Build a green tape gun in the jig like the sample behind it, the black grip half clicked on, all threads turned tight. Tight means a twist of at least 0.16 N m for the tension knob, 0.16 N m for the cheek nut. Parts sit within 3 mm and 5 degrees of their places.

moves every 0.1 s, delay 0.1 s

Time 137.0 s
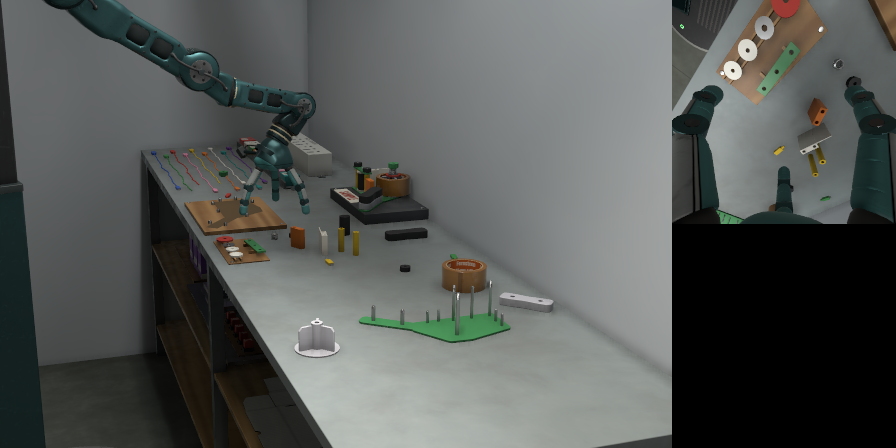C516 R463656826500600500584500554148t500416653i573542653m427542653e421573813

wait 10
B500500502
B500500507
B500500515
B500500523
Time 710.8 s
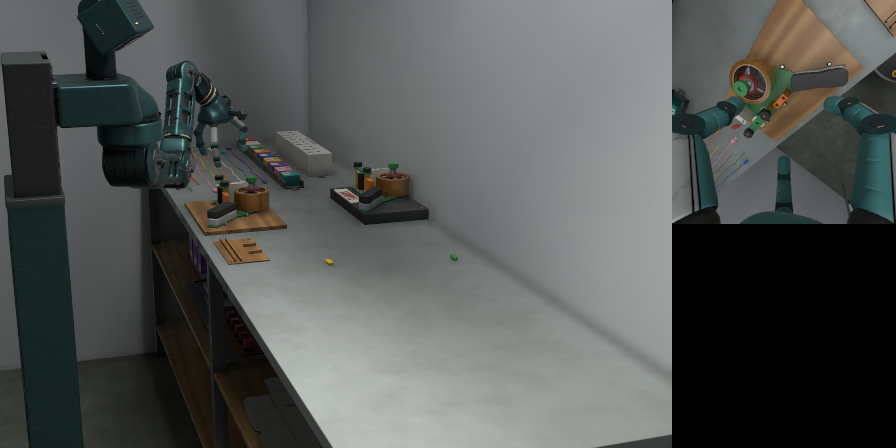C516 R423639898508598519412516455104t500440652i552530652m448530653e400637837

done
